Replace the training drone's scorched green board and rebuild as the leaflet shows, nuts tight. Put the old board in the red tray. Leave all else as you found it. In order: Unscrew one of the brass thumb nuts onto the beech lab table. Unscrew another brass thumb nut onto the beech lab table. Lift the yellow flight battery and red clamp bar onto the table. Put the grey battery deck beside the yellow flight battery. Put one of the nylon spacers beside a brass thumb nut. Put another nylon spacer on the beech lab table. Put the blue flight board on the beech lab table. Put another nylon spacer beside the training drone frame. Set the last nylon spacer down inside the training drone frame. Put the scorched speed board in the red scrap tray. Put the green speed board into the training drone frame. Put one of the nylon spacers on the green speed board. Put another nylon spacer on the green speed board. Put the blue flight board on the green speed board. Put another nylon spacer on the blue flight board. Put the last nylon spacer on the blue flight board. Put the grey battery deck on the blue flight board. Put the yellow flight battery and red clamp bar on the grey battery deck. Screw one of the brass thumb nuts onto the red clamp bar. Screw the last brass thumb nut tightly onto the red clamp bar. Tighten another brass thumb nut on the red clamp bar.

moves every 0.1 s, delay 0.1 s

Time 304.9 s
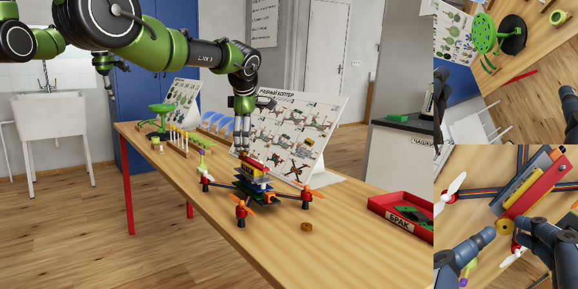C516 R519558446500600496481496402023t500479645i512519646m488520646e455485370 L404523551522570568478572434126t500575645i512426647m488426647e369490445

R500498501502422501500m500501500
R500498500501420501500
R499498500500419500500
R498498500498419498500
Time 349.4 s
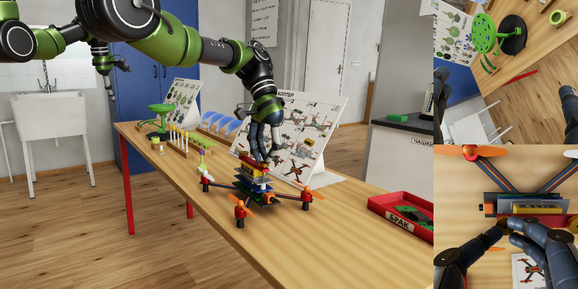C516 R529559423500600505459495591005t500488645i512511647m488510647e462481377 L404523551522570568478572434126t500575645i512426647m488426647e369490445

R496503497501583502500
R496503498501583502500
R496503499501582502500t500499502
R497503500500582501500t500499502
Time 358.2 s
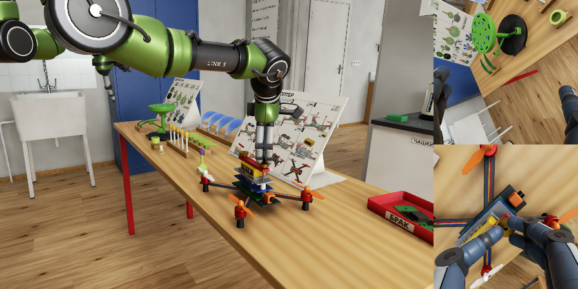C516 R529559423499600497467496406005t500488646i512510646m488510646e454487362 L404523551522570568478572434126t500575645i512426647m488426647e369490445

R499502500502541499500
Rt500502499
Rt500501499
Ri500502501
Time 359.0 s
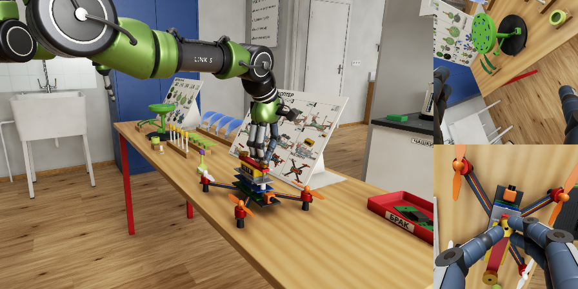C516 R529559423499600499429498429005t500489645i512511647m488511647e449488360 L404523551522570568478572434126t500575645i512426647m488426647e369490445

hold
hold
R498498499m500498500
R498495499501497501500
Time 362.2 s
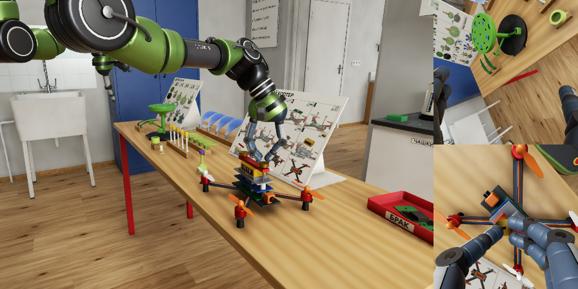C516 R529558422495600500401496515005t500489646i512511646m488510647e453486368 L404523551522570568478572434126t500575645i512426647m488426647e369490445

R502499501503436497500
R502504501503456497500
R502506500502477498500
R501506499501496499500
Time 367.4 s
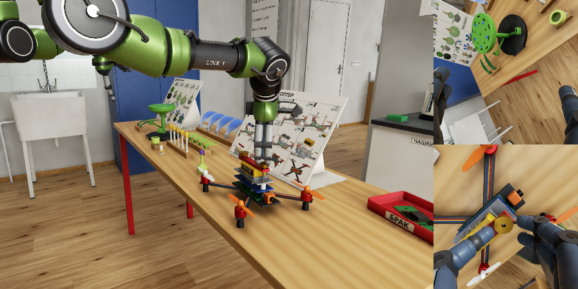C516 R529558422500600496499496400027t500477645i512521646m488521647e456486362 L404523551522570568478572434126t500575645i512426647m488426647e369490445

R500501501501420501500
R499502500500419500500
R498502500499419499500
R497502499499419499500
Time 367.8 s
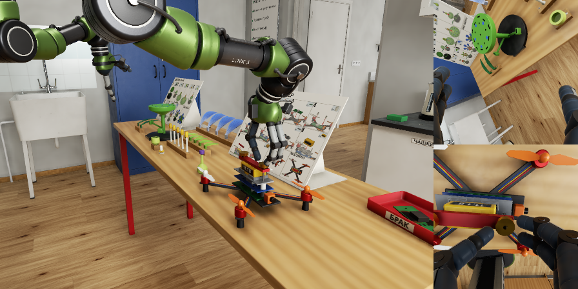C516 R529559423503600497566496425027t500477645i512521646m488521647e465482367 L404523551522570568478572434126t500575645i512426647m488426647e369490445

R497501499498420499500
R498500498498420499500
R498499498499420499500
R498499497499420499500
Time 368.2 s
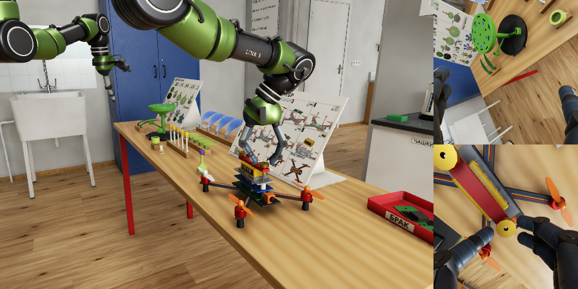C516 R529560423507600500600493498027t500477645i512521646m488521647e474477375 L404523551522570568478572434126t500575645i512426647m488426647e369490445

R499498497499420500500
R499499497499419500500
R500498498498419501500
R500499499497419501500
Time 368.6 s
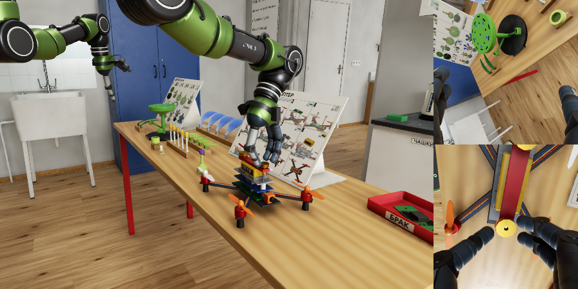C516 R529560422505600506569492572027t500477645i512521646m488521647e474474380 L404523551522570568478572434126t500575645i512426647m488426647e369490445

R500499499497419500500
R500499498496420499500
R499499498496420499500
R500499498496420498500
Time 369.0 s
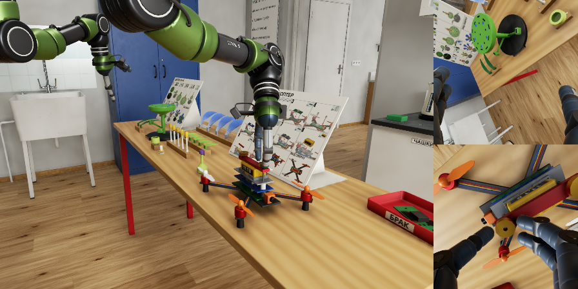C516 R529560422500600506492494600027t500477645i512521646m488521647e468477381 L404523551522570568478572434126t500575645i512426647m488426647e369490445

R500499499497419498500
R500499499498419498500
R500499499499419498500
R500499499500419498500
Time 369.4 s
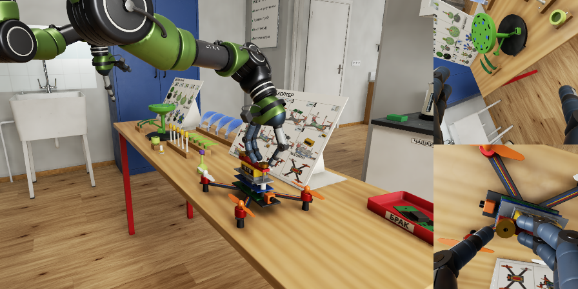C516 R529560423497600502421496561027t500477645i512521646m488521647e458483374 L404523551522570568478572434126t500575645i512426647m488426647e369490445

R500499500501421498500
R501501500502425498500
R501502500502431498500
R502502500503447498500
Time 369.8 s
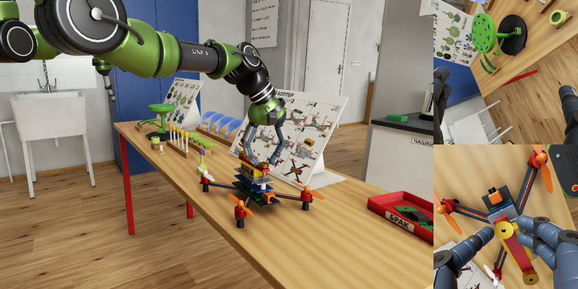C516 R529560422496600498403496476027t500477645i512521646m488521647e450487363 L404523551522570568478572434126t500575645i512426647m488426647e369490445

R502501500503467498500
R501500500
hold
hold
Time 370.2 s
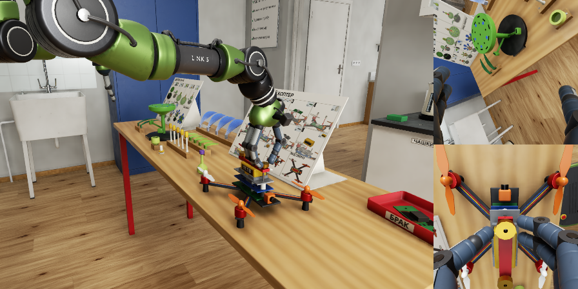C516 R529561423498600499413498450027t500477645i512521646m488521647e449488361 L404523551522570568478572434126t500575645i512426647m488426647e369490445

R499499500500499500500
R500499499
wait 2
R500500499t500502500i500499500m500498500
Rt500505500i500496500m500495500
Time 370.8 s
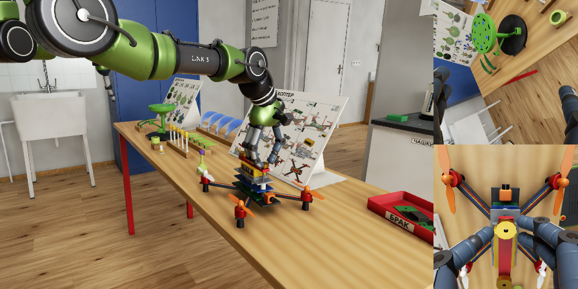C516 R529561423498600499414498449027t500477645i512521646m488521647e449488361 L404523551522570568478572434126t500575645i512426647m488426647e369490445

R500500500t500505500
Rt500505500i500496500m500495500
Rt500501500i500496500m500496500
Rt500507497i500496498m500495498
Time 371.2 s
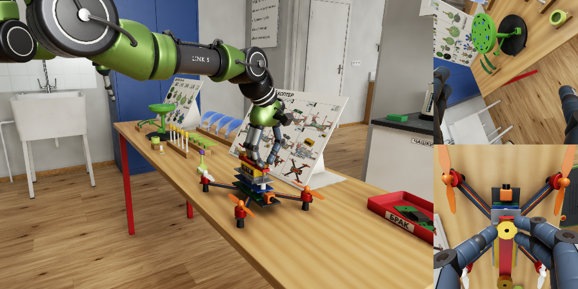C516 R529561423498600499414498449018t500482646i512517646m488517647e449488361 L404523551522570568478572434126t500575645i512426647m488426647e369490445

R499502499t500518492i500488495m500487494
R500504499t500526486i500482492m500480491
R499507498500501500500t500519491i500487495m500485494
R499509498500504500500t500511495i500488496m500487495
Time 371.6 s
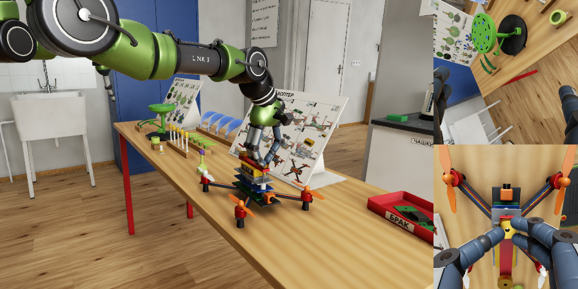C516 R530561423498600499414498449007t500490642i512514645m488514645e449488361 L404523551522570568478572434126t500575645i512426647m488426647e369490445

R499510498500512500500t500512495m500486495
R499510498500523501500t500513494i500487495
R499510497499539501500t500514494i500486495m500485494
R499510497500552501500t500515493m500484494
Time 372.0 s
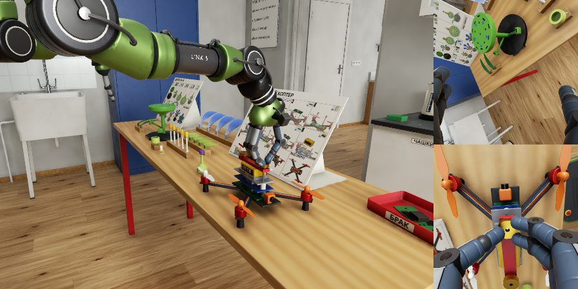C516 R530561423499600500408499461007t500490642i512514645m488514645e450488362 L403523551522570568478572434126t500575645i512426647m488426647e369490445

R498510497500563501500i500485494m500484493
R498510497500569500500t500516492i500484494m500483493
R498510497499572500500
R498510497499573500500t500517491i500483493m500482492
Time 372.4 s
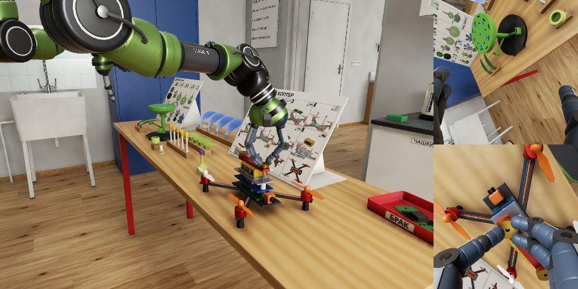C516 R530561423498600501402498521007t500490642i512514645m488514645e452486366 L404523551522570568478572434126t500575645i512426647m488426647e369490445

R498510498500573501500
R498510498500571501500t500519490i500482492m500481491
R498510498500554501500t500520490i500481492m500480491
R498509498500534501500
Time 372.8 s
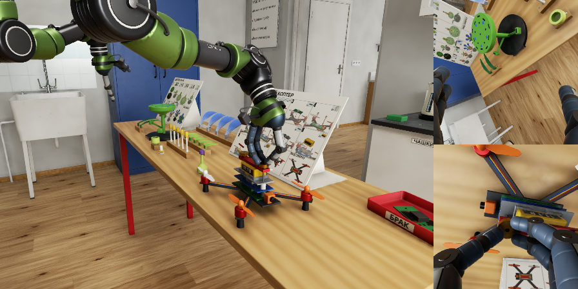C516 R530561422499600503442497582007t500490641i512514645m488514645e460482375 L403523551522570568478572434126t500575645i512426647m488426647e369490445

Rt500521489m500479491
Rt500522488i500480491m500479490
R499509499t500523488i500479491m500478490
hold
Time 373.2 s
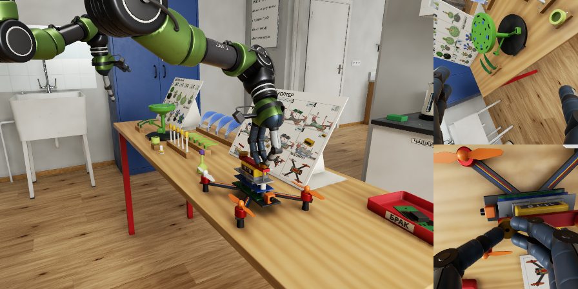C516 R529561422500600503460498592007t500490641i512514645m488513645e464479379 L403523551522570568478572434126t500575645i512426647m488426647e369490445

Rt500524487i500478490m500477489
R499510499500501501500
R499510499501510501500t500525485i500477489m500476488
R498510499501521501500
R498510499502535501500
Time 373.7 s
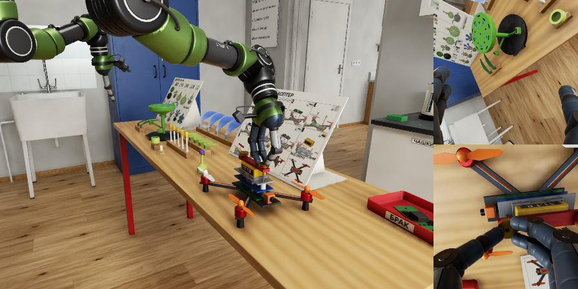C516 R529561422499600503462497592007t500490641i512514645m488513645e465479379 L403523551522570568478572434126t500575645i512426647m488426647e369490445

R498510499503546501500
R498510499503553501500
R498510499503555500500
R498509499502543500500
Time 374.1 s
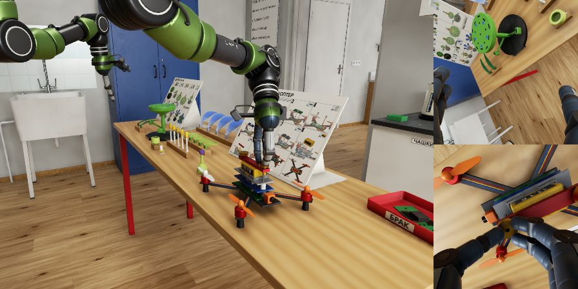C516 R529561422501600505508495600007t500490641i512514645m488514645e471475382 L403523551522570568478572434126t500575645i512426647m488426647e369490445

R499509499501527500500
hold
hold
hold
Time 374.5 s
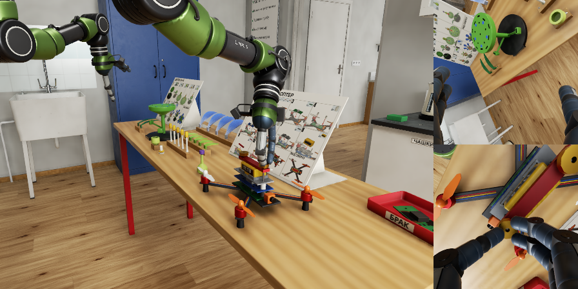C516 R529561422503600505536494593007t500490641i512514645m488514645e473474383 L403523551522570568478572434126t500575645i512426647m488426647e369490445

hold
R499509500501511500500
R499509500501523500500
R499509500501538500500
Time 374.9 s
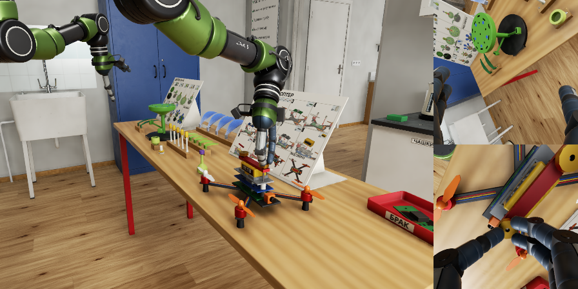C516 R529561422503600505539494592007t500490641i512514645m488514645e473474383 L403523551522570568478572434126t500575645i512426647m488426647e369490445

R499509500501548500500
R499509501501554500500
R499509501501554500500
R499509500501541500500
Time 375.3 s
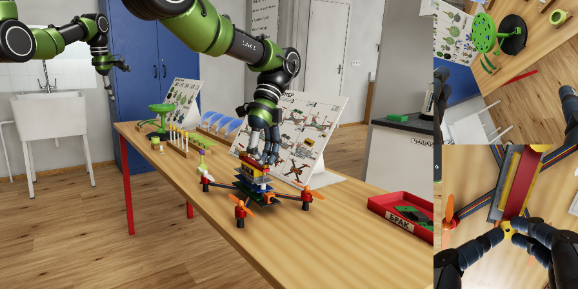C516 R529561422505600504573494568007t500490641i512514645m488514645e476472383 L403523551522570568478572434126t500575645i512426647m488426647e369490445

hold
R500509500501512500500
hold
hold
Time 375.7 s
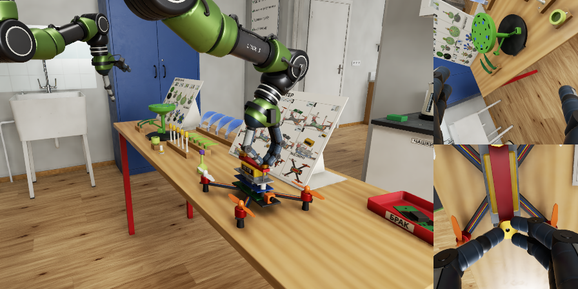C516 R528561422506600502592494539007t500490641i512514645m488514645e477472381 L403523551522570568478572434126t500575645i512426647m488426647e369490445

hold
R500509500500512499500
R500509500500523500500
R500509500500538500500
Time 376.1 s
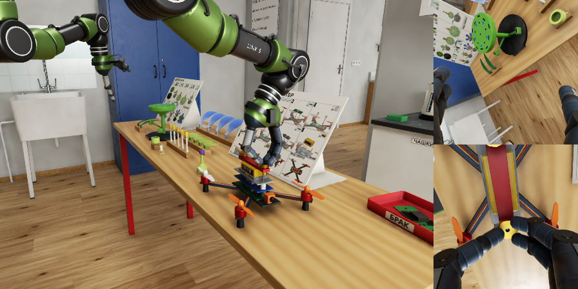C516 R528561422506600502593494536007t500490641i512514645m488514645e477473381 L403523551522570568478572434126t500575645i512426647m488426647e369490445

R501509500500547501500
R501509500501554501500
R501509500501554501500
R501509500501542501500
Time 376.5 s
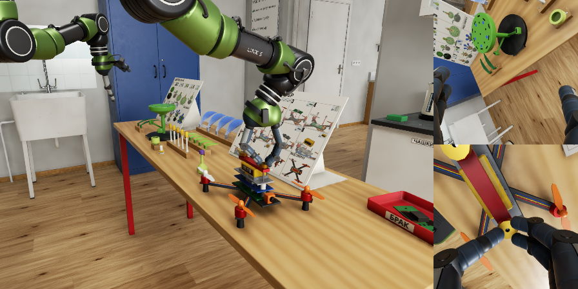C516 R528561423505600499600495495007t500490641i512514645m488514645e476474377 L403523551522570568478572434126t500575645i512426647m488426647e369490445

hold
hold
hold
hold
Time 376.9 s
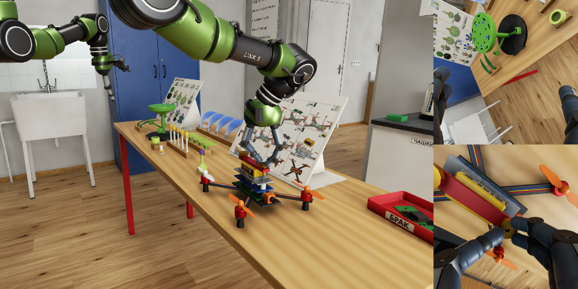C516 R528561423504600498592496461007t500490641i512514645m488514645e474477374 L403523551522570568478572434126t500575645i512426647m488426647e369490445

hold
R501509499500512501500
R501509499500524501500
R501509499501539502500
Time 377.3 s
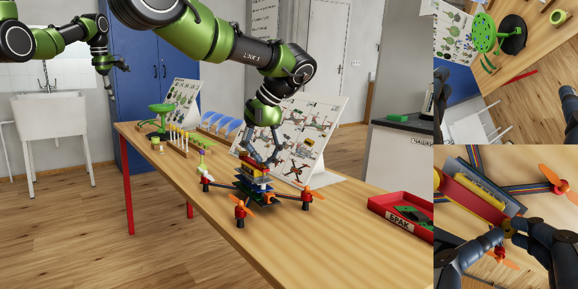C516 R528561423504600498590496456007t500490641i512514645m488514645e473478373 L403523551522570568478572434126t500575645i512426647m488426647e369490445

R501509499502548502500
R501509499502554501500
R501509499501555501500
R501509499501542501500
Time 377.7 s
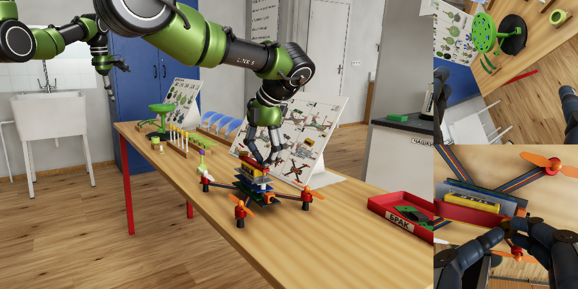C516 R529561423502600498566497425007t500489641i512514645m488513645e468481369 L403523551522570568478572434126t500575645i512426647m488426647e369490445

hold
hold
hold
hold
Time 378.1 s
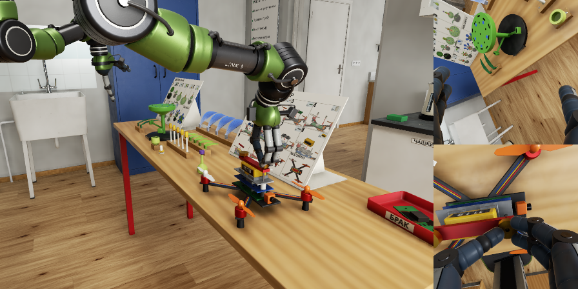C516 R529561423501600498536498407007t500489641i512514645m488513645e463483366 L403523551522570568478572434126t500575645i512426647m488426647e369490445

hold
R500509499500512500500
R501509498500525500500
R501509498500539500500
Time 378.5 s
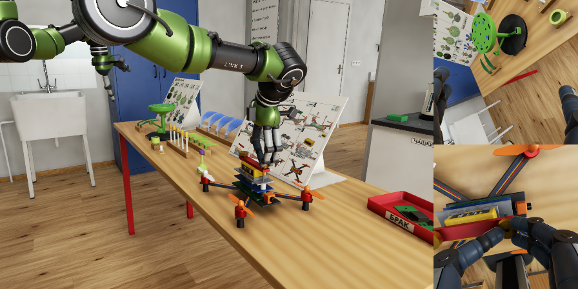C516 R529561423501600498534498406007t500489641i512514645m488513645e463484366 L403523551522570568478572434126t500575645i512426647m488426647e369490445

R501509498500548500500
R501509498500554500500
R501509498501554500500
R501509498501542500500
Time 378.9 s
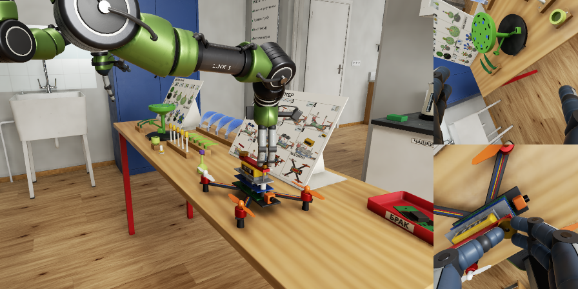C516 R529561423500600497492497400007t500489641i512514645m488513645e457486363 L403523551522570568478572434126t500575645i512426647m488426647e369490445

hold
R500509498
hold
hold
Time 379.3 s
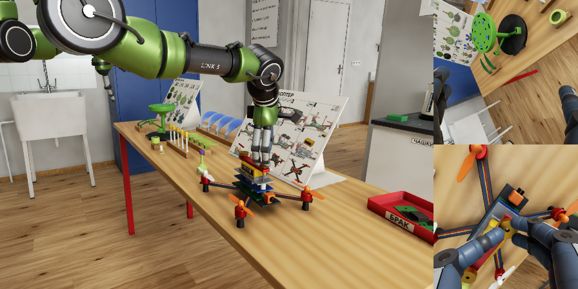C516 R529561423499600498458498409007t500490641i512514645m488514645e453487361 L403523551522570568478572434126t500575645i512426647m488426647e369490445

hold
R500509498500513500500
R500509498500523501500
R500509498500530501500
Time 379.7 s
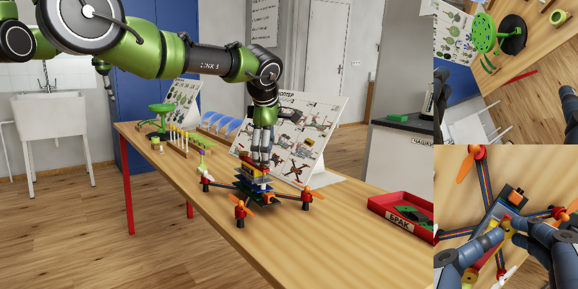C516 R529561423499600498456498410007t500490641i512514645m488514645e452487361 L403523551522570568478572434126t500575645i512426647m488426647e369490445

R500509498500529501500
R499509498500522500500
hold
hold
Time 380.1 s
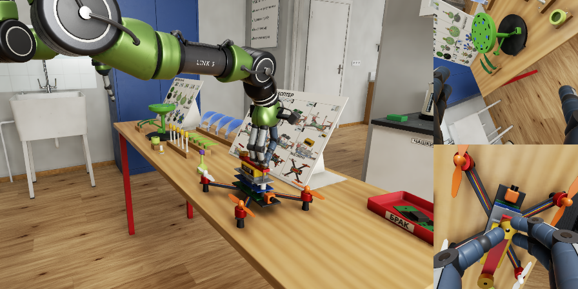C516 R530561423499600498433498426007t500490641i512514645m488514645e451488361 L403523551522570568478572434126t500575645i512426647m488426647e369490445

R499509498
hold
hold
R499503498
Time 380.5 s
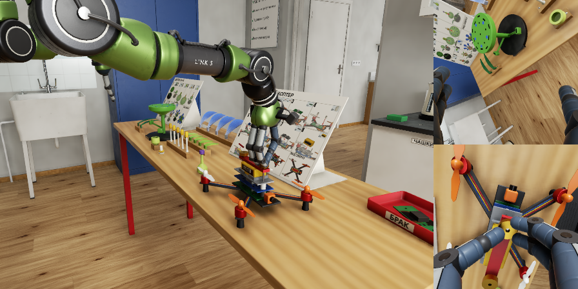C516 R530561423499600498430498429007t500490641i512514645m488514645e450488361 L403523551522570568478572434126t500575645i512426647m488426647e369490445

R499498498500500501500t500517492i500484493m500482492
R499496498501491501500t500501500i500497498m500496498
R499495498501478500500t500489504i500507501m500506501
R498495498500460500500t500486504i500508501m500508501
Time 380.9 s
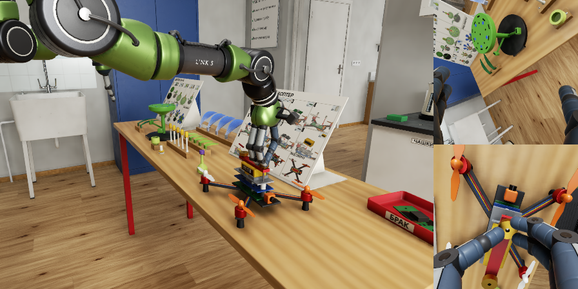C516 R530561423498600498432497426007t500490641i512514645m488514645e450488361 L404523552522570568478572434126t500575645i512426647m488426647e369490445

R498497499500445500500t500485504i500508502m500509501
R498498500500433500500t500494502i500504501m500504501
R500499501501427500500t500500501
R500499501502424500500t500502500
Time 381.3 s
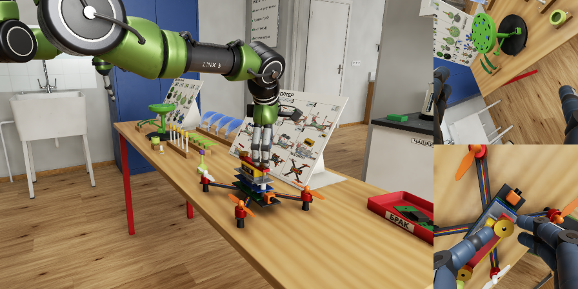C516 R529560422499600496471496404029t500476646i512521646m488522646e453487361 L404523551522570568478572434126t500575645i512426647m488426647e369490445

R500498501502423501500
R499498500501423501500
R499498500500423500500
R498498499499423499500
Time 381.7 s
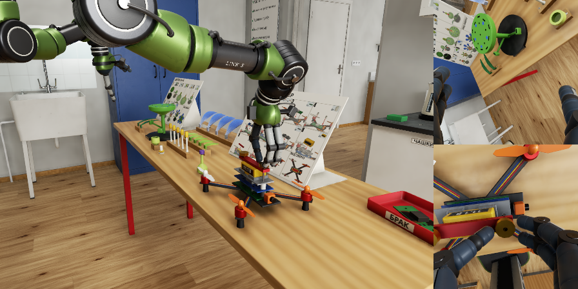C516 R529560423502600497548496412027t500477646i512522646m488522647e464483366 L404523551522570568478572434126t500575645i512426647m488426647e369490445

R498498499499423499500
R498498499498423499500
R498499498499423499500
R498501498499423499500
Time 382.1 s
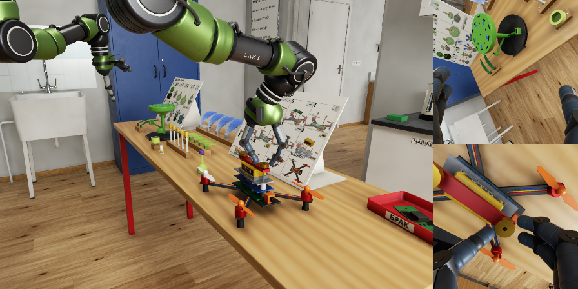C516 R529560423506600499596494473027t500477646i512522646m488522647e473477374 L404523551522570568478572434126t500575645i512426647m488426647e369490445

R498503498499425499500
R498502498499443500500
R498501498499465500500
hold
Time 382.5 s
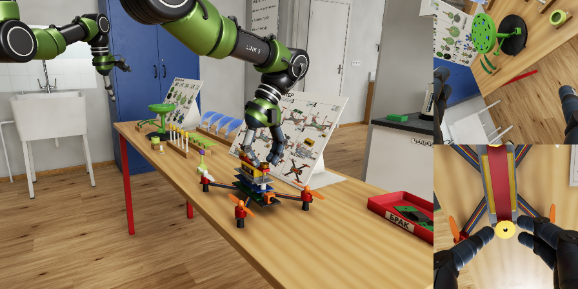C516 R529561423507600504588492547027t500477646i512522646m488522647e476474380 L404523551522570568478572434126t500575645i512426647m488426647e369490445

hold
R499500499500498500500
hold
hold
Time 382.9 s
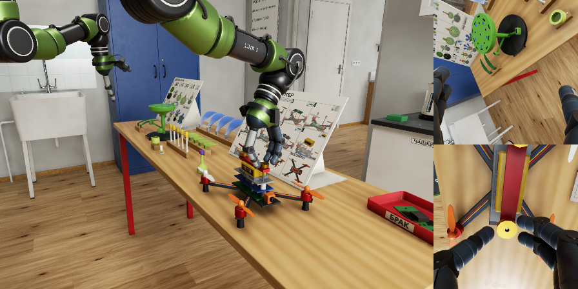C516 R529561422506600504581493559027t500477646i512522646m488522647e475473381 L404523551522570568478572434126t500575645i512426647m488426647e369490445

R500499500t500504500i500497500m500496500
Rt500505500i500495500m500494500
Rt500505500
Rt500505500i500495500m500495500
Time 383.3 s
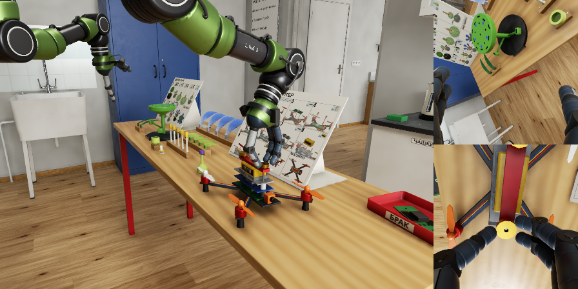C516 R529561422506600504580493559020t500481646i512519646m488518647e476473381 L404523551522570568478572434126t500575645i512426647m488426647e369490445

Rt500504499i500498500m500497499
Rt500512494i500492497m500491496
R500502499t500520490i500486494m500486493
R500504500
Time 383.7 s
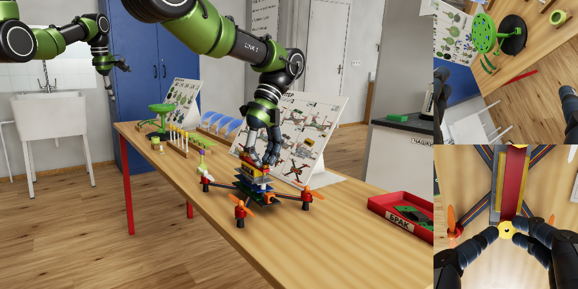C516 R529561422505600504581493559013t500484645i512515646m488513645e476473381 L404523551522570568478572434126t500575645i512426647m488426647e369490445

R500507500500501500500t500512496i500491497m500491497
R499510499500504500500t500510496m500491497
R499510500500512500500t500511496m500490497
R499510500500522500500i500490496m500490496
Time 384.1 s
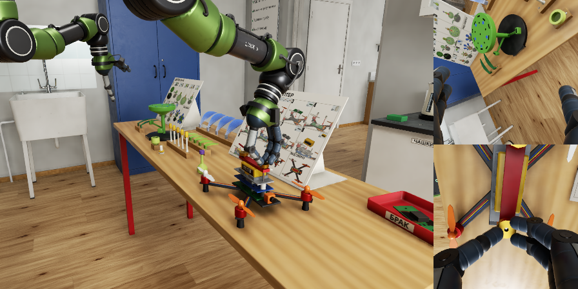C516 R529561422506600504581493558007t500489642i512514645m488512645e477472382 L403523551522570568478572434126t500575645i512426647m488426647e369490445

R499510500500535500500t500512495m500489496
R499510501500546500500
R500510501501554501500t500514494i500488495m500488495
R500510501501555501500
